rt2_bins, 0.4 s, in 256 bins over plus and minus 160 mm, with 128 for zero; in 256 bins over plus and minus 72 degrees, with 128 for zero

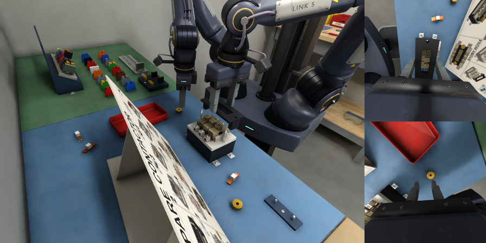R 377 -132 67, 0 0 -100, -67 -75 0, 31. L 413 65 166, 0 0 -100, 99 -16 0, 53. Camera 834 342 479, -55 -56 -61, -74 67 5

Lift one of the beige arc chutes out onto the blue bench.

0 145 200 176 128 127 63 182 107 199 107 128 128 128 150
